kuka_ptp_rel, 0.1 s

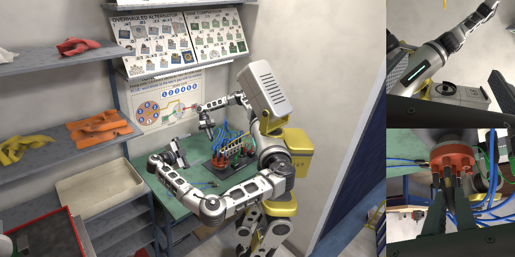R joints 91 84 -116 79 138 -97 -136, 290 -414 175, -34 71 -62, -86 -50 -10, 14. L joints 83 33 -76 77 -15 92 -130, 387 37 413, -69 -71 -13, 41 -53 74, 110. Torso joints 474. Base. Camera 342 911 1043, 4 -86 -52, -100 -5 -1

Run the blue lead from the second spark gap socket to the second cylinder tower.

R: PTP_REL {A1 -0.13, A2 -0.75, A3 -2.27, A4 0.97, A5 1.14, A6 0.77, A7 0.58}
R: GRIP(0.0)
L: PTP_REL {A1 0.07, A2 -0.04, A3 0.02, A4 -0.09, A5 0.05, A6 0.05, A7 0.07}
